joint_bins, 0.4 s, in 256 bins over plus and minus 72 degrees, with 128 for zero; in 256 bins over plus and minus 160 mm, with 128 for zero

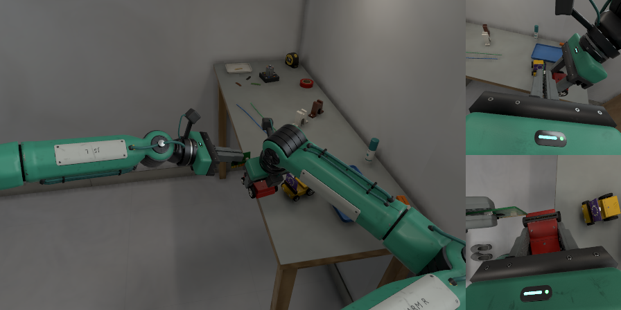R joints 56 71 -53 109 71 -72 23, 611 -417 125, 46 10 -88, 21 -98 0, 52. L joints 93 -9 -105 65 -32 10 126, 631 -362 200, 16 -93 -33, -99 -15 -6, 4. Torso joints 532. Camera -18 -222 734, 77 -15 -63, -18 -98 2

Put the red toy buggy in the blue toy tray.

130 124 128 130 125 123 135 98 125 123 129 120 128 130 126 0 128
